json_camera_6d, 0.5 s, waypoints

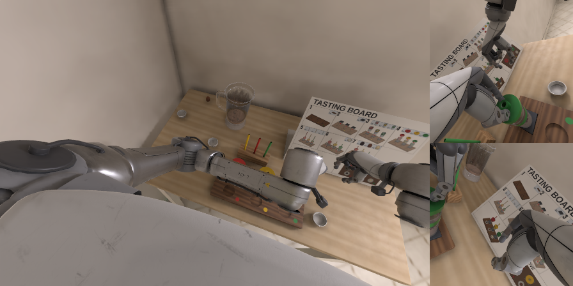R 468 111 628, 0 53 85, -16 -84 52, 21, tips 14 25 134, 17 76 136, 7 47 80, -11 43 71. L 302 125 585, 1 52 85, -86 43 -26, 7, tips 16 -34 134, 17 -67 135, 7 -48 68, -11 -47 60. Base. Head 21 58. Camera 727, 0 -52 -85
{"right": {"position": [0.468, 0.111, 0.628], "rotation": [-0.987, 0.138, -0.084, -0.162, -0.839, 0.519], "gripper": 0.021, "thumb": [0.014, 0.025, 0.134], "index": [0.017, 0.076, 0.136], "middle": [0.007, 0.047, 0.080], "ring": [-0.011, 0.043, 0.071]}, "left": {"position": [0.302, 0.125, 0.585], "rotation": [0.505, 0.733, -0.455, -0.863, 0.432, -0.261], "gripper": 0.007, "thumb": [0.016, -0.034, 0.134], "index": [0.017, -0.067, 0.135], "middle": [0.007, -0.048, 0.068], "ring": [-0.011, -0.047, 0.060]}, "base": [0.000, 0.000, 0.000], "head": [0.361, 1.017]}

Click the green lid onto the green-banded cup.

{"right": {"position": [0.468, 0.111, 0.628], "rotation": [-0.987, 0.138, -0.084, -0.162, -0.839, 0.519], "gripper": 0.021, "thumb": [0.015, 0.025, 0.134], "index": [0.017, 0.076, 0.136], "middle": [0.007, 0.047, 0.080], "ring": [-0.011, 0.044, 0.071]}, "left": {"position": [0.302, 0.140, 0.607], "rotation": [0.505, 0.733, -0.455, -0.863, 0.432, -0.261], "gripper": 0.000, "thumb": [0.016, -0.041, 0.132], "index": [0.018, -0.059, 0.133], "middle": [0.007, -0.048, 0.068], "ring": [-0.011, -0.046, 0.061]}, "base": [0.000, 0.000, 0.000], "head": [0.359, 1.015]}
